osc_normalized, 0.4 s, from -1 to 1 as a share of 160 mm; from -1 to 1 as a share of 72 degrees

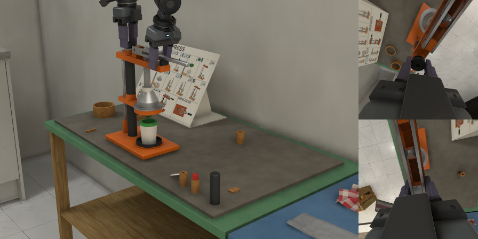R 435 -100 1095, 0 26 -97, 100 0 0, 38. L 435 75 1135, 0 1 -100, -95 -33 -1, 37. Base. Camera -472 -1411 1467, 57 75 -33, 80 -60 -1

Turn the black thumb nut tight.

[0.000, 0.000, 0.000, 0.000, 0.000, 0.000, 0.41, 0.000, 0.000, 0.000, 0.000, 0.000, -0.672, 1.00, 0.000, 0.000, 0.000]
